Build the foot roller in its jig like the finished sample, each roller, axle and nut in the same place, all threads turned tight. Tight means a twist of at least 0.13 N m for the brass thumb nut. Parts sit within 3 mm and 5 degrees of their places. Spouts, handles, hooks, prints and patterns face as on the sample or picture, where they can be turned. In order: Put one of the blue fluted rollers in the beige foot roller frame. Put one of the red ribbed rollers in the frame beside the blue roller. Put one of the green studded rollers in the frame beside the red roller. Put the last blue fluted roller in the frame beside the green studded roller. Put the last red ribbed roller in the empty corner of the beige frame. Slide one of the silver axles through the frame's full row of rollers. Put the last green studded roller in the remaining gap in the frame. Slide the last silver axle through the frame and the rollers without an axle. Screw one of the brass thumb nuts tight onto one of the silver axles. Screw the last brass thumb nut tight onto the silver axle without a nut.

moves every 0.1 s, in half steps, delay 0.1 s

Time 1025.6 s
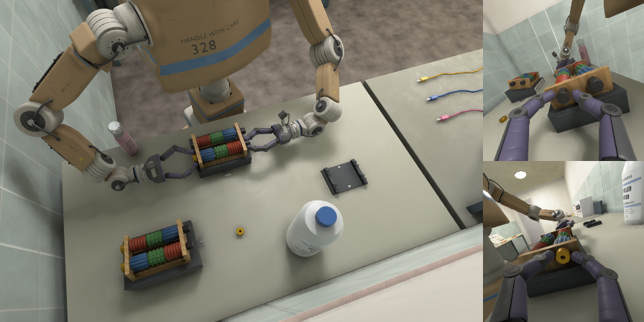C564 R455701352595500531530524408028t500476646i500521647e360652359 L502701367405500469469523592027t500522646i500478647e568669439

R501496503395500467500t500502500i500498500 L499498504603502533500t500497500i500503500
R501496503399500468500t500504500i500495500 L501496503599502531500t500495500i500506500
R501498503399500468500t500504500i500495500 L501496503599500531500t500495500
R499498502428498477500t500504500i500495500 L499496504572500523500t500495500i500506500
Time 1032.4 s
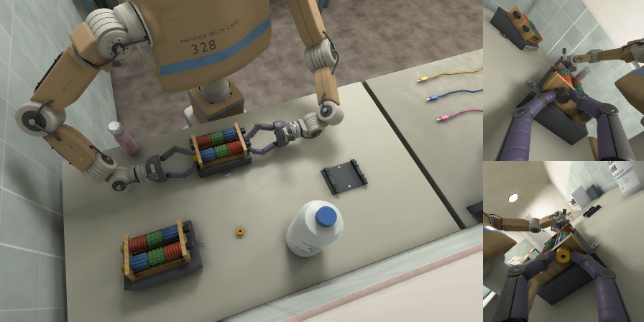C564 R455701352595500531526556421023t500479646i500519647e360652360 L502701367405500469479427565017t500516646i500483647e563670435

R501496503395500467500i500506499
R499498502397500467500t500498500
R499498502395500467500i500501500
R501498503397500467500t500505500i500496500
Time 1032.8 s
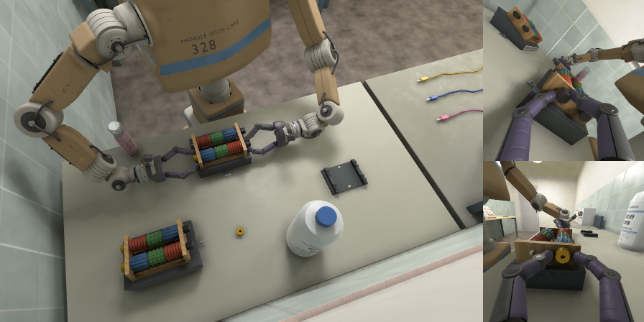C564 R455701352595500531531487406033t500475646i500525646e361651359 L502701367405500469479427565017t500516646i500483647e563670435

R501496504397500467500
R501496504422500475500t500505500i500495500
R499498502464500489500t500505500i500495500
R499498502515500505500t500505500i500495500
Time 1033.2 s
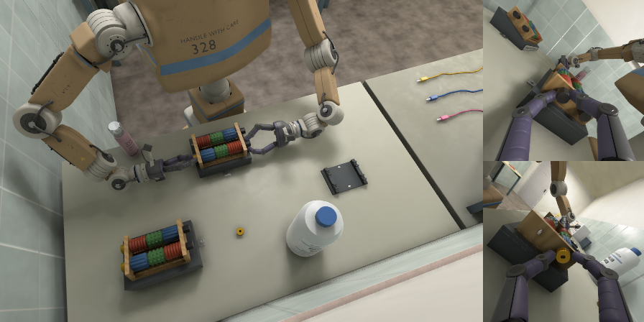C564 R455701352595500531522428434024t500480646i500520646e361650357 L502701367405500469479427565017t500516646i500483647e563670435

R501496503563500520500t500499500i500495500
R501496503593500530500t500503499i500497499
R501496503601500532500t500509496i500488495e499504502
R501498504601500532500t500516494i500481492
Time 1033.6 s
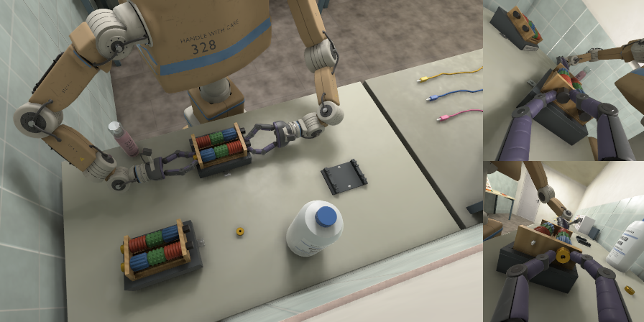C564 R455701352595500531530483406020t500481646i500518646e361651358 L502701367405500469479427565017t500516646i500483647e563670435

R501498504601500532500t500517493i500479490
R499498504603500533500i500479491
R499496502602500534500
R499496502579500527500t500508497i500489496
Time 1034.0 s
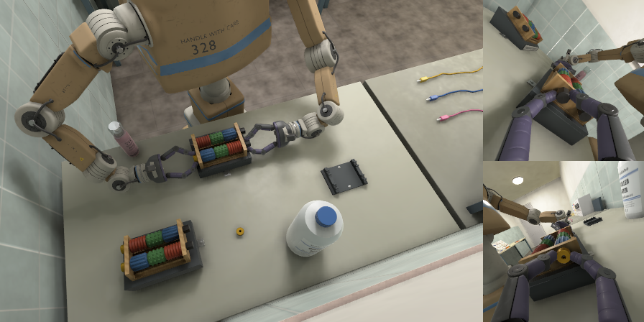C564 R455701352595500531527552419018t500483646i500517646e360652360 L502701367405500469479427565017t500516646i500483647e563671435

R501496503538500512500t500499500i500500501
R501498503487500496500t500498500i500502500
R501498503435500480500t500496500i500504500
R499496504405500470500t500495500i500505500
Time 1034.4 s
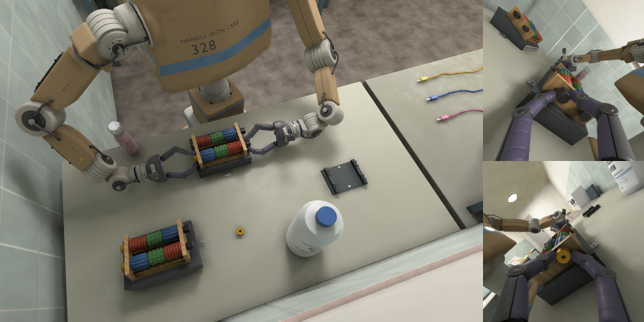C564 R455701352595500531524563426022t500480646i500519647e360653361 L502701367405500469479427565017t500516646i500483647e563671435

R499496504395500467500t500495500i500505500
R501496503397500467500
R501498503399498468500t500499500
R501498503397498467500t500505500i500495500e509492484
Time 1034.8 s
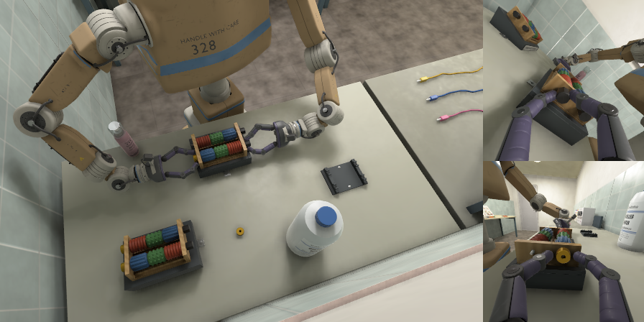C564 R455701352595500531531487406032t500475646i500524647e360651359 L502701367405500469479427565017t500516646i500483647e563671435

R501496503398500466500t500505500i500495500
R499496502420500475500t500505500i500495500
R499498504464500489500t500505500i500495500
R499496502492500498500t500505500i500495500
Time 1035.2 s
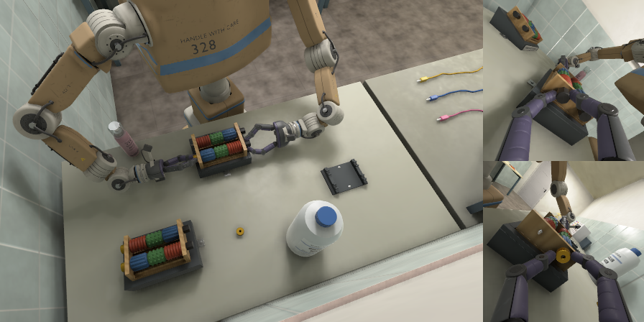C564 R455701352595500531521427435022t500480646i500519647e361650357 L502701367405500469479427565017t500516646i500483647e563670435

R501496503t500499500i500498500
Rt500505498i500492497
Rt500511495i500484493
Rt500517493i500478490
R499498502523500507500
